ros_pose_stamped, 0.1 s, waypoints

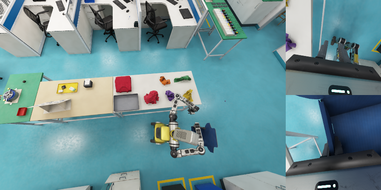R 455 114 166, 50 -2 -87, -4 -100 0, 9. L 325 330 203, 0 0 -100, 17 -99 0, 32. Base. Camera -408 10 1682, 1 34 -94, 100 6 4
right_pose: {position: {x: 0.4548, y: 0.1142, z: 0.1658}, orientation: {x: 0.965, y: -0.021, z: 0.260, w: 0.005}}
right_gripper: {position: 0.0093}
left_pose: {position: {x: 0.3249, y: 0.3299, z: 0.2030}, orientation: {x: -0.996, y: -0.084, z: 0.001, w: 0.001}}
left_gripper: {position: 0.0322}
base: {forward: 0.0000, left: 0.0000, turn_left: 0.000}

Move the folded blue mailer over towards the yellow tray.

right_pose: {position: {x: 0.4546, y: 0.1150, z: 0.1666}, orientation: {x: 0.966, y: -0.015, z: 0.260, w: 0.006}}
right_gripper: {position: 0.0077}
left_pose: {position: {x: 0.3248, y: 0.3302, z: 0.2028}, orientation: {x: -0.997, y: -0.083, z: 0.000, w: 0.002}}
base: {forward: 0.0272, left: 0.0001, turn_left: -0.002}
